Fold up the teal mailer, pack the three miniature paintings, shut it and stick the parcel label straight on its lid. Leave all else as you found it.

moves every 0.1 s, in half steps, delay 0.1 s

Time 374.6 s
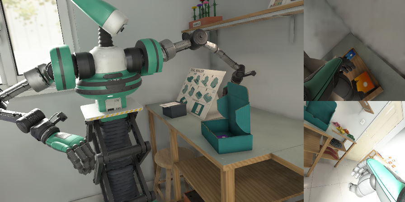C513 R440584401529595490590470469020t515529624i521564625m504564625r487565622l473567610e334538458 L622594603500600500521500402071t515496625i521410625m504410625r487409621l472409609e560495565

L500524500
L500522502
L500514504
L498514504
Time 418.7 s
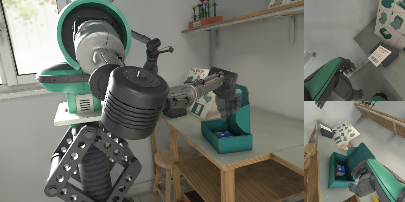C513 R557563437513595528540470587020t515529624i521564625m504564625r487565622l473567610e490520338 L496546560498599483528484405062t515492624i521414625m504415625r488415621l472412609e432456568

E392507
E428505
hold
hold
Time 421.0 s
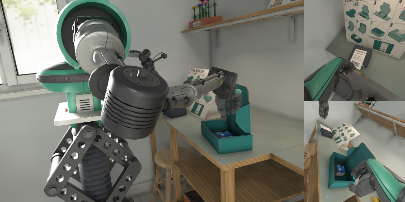C513 R557563437513595528540470587020t515529624i521564625m504564625r487565622l473567610e490520338 L505562563514593466466472410062t515492624i521414625m504415625r488415621l472412609e407496573

L557526444507546469500e490624469
L563516434509544467500e504616464
L566506430511542468500e510604461
L564498428513538468500e517594459
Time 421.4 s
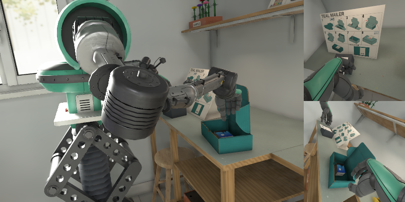C513 R557563437513595528540470587020t515529624i521564625m504564625r487565622l473567610e490520338 L516565552521592466439485422062t515492624i521414625m504415625r488415621l472412609e406514569

L561490431514534470500e521584457
L555486434514530472500e523572460
L547480442513524476500e522556466
L537482453510518480500e518542471
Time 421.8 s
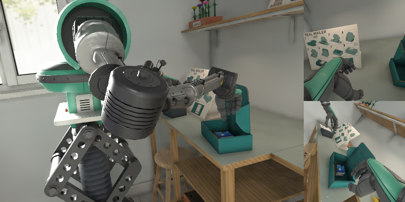C513 R557563437513595528540470587020t515529624i521564625m504564625r487565622l473567610e490520338 L529563538532590469421508440062t515492624i521414625m504415625r488415621l472412609e412534559

L525484467507512485500e513530478
L514490481504508491500e507518485
Le501508494
L500500498
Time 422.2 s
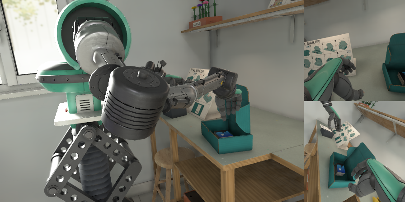C513 R557563437513595528540470587020t515529624i521564625m504564625r487565622l473567610e490520338 L533561533537588470418516445062t515492624i521414625m504415625r488415621l472412609e414538556

hold
hold
hold
R502512502509492498500 L516484461511502486500t500497500i500501500m500501500r500501500l500501500
R503526507517484497500 L533468419522504472500t500492500i500504500m500502500r500502500l500503500
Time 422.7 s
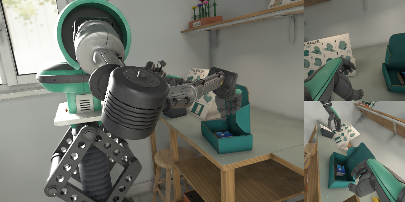C513 R557563437513595528540470587020t515529624i521564625m504564625r487565622l473567610e490520338 L533561533537588470418516445062t515492624i521414625m504415625r488415621l472412609e414538556

R505534507523480497500 L543458393528504463500t500499500i500501500m500500501
R505534505526480495500 L543458393529504461500t500494500i500503500m500502500r500502500l500502500
R505534505524482495500 L543458395529504461500t500501500m500502500e540554425
R505534507524482495500 L542458396528504463500t500496500m500501500r500503500l500502500e542544425
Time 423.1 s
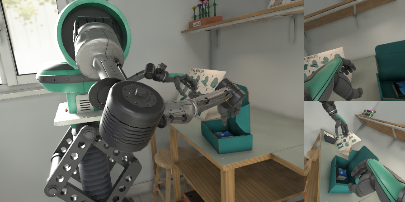C513 R558570439510589544527455585020t515529624i521564625m504564625r487565622l473567610e486532343 L542553513557581486424545454054t515486624i521418625m504417625r488417621l472415609e422552540

R504532509524480495500 L542460398530506463500t500501500i500502500m500502500e543538423
R507534508524480495500 L542462398530506463500t500497500m500501500r500503500l500502500e541532423
R505536507522480494500 L542462396528506463500t500491499i500505499m500503499e542526425
R507534508522480494500 L544462397529504461500t500499500i500503500m500504500r500502500l500502500e544518427
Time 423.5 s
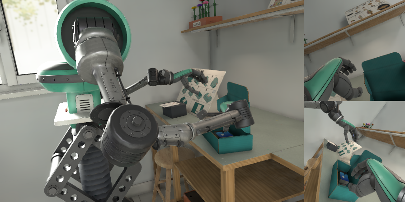C513 R558576441506581559514441579020t515529624i521564625m504564625r487565622l473567610e484543353 L551544493575566499437571468050t515484624i521420625m504419625r488420621l472418609e431559525

R504534509521480496500 L544462399529504461500t500497500i500503500m500502500e550510437
R506536509523480497500 L544464399530506463500t500503500m500502500r500502500e567498465
R506536509523482497500 L544462399528506463500t500499500m500501500l500502500e577490475
R507532508521482496500 L542464407528506465500t500502500m500502500e575486475
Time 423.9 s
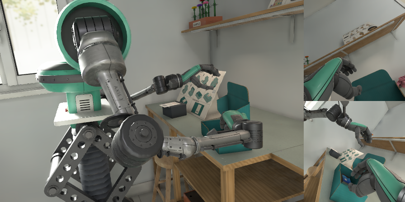C513 R559583443499570571502429570020t515529624i521564625m504564625r487565622l473567610e488549364 L561536472589544507457589487044t515482624i521424625m504422625r488422622l472419609e444559516

R503520505513488497500 L525476438517504477500
R500508502 L509490475
hold
hold
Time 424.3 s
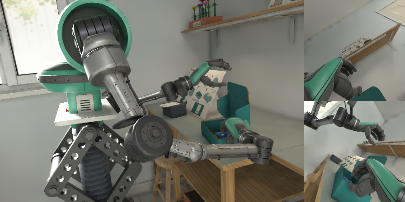C513 R559586445495564577496423564020t515529624i521564625m504564625r487565622l473567610e491550369 L566532462595531509469595497044t515483624i521424625m504424625r488423622l472421609e450558513

hold
hold
hold
R502502498 L502500502
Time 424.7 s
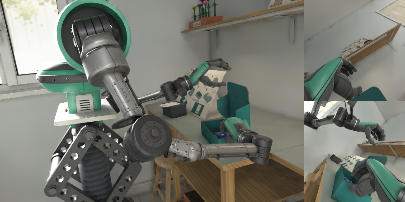C513 R559586445496564577496423564020t515529624i521564625m504564625r487565622l473567610e491550369 L565531462595531509469595497044t515483624i521424625m504424625r488423622l472421609e449558513

R505502497
hold
hold
L500500500
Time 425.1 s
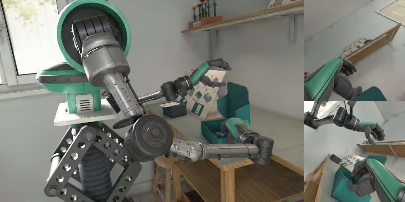C513 R560587444496564577496423564020t515529624i521564625m504564625r487565622l473567610e492550369 L566532462595531509469595497044t515483624i521424625m504424625r488423622l472421609e449558513

hold
R498500500 L502500500500500498500t500499500i500501500m500501500r500502500l500501500
R496508501 L526498503502500490500t500496500i500502500
R495518503 L558494508502500480500t500499500i500501500r500501500
R495524503 L581490511503502474500t500497500i500501500r499502500l500502500
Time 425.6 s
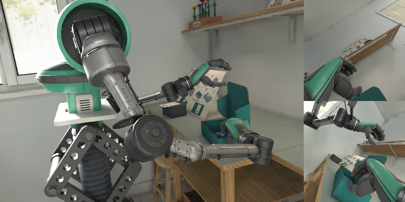C513 R559588444496564577496423564020t515529624i521564625m504564625r487565622l473567610e491550370 L569531463596527509473596498041t515481624i521425625m504424625r488424622l472422609e454556513

R498522502500502500500 L586492510501502474500t501490498i500505499m500503499
R498520502 L570498509503500478500t500501500i499500500m500499500r500502500
R500518502 L548504506501500484500t500495499i500503500m500502500
R500518500 L528512504t499504501i500499501m500501501
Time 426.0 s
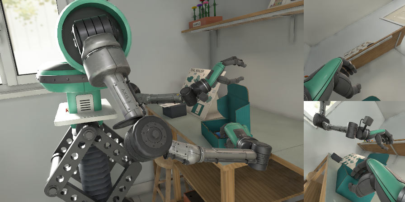C513 R559592445496564577497423564020t515529624i521564625m504565626r487565622l473567610e491551371 L584530465599511509489599499036t515477624i521427625m504425625r487426622l472423609e467549512

R500520500 L516518503
R500520502 L508520502i500499500
R499518504i500496499m500495499 L506516501
Rm500494499 L506512501t500501500
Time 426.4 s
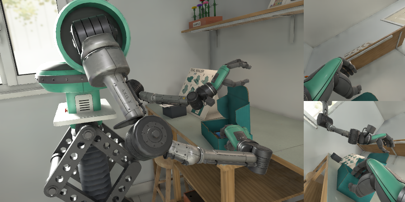C513 R559593444497563578496422563025t515529624i521568626m504569626r487565622l473567610e492551372 L587533465599509509491600499037t515479624i521427625m504427625r488426622l472424609e469547511

Ri499494499m500492499 L506510501
Ri499493499 L504510501
Ri499492499m500491498 Lt500505501
Rm501490498 L496508501t500506501
